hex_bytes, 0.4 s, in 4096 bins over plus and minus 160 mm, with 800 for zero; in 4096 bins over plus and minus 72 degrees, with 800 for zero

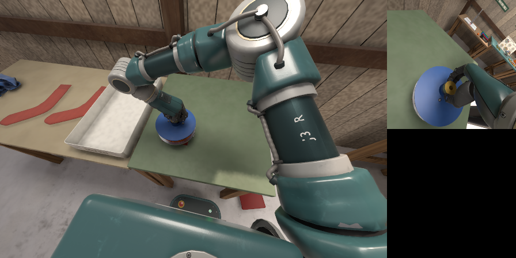R -77 419 313, -1 100 1, 100 1 -6, 30, tips 15 24 124, 24 69 125, 6 70 125, -10 43 56, -22 41 51. Base. Camera 1382, 0 85 52, 100 0 0

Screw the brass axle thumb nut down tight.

7EE8068077FD7FC571A2B7FA6DA8518198968217FF8A5836800800800800800800800800800
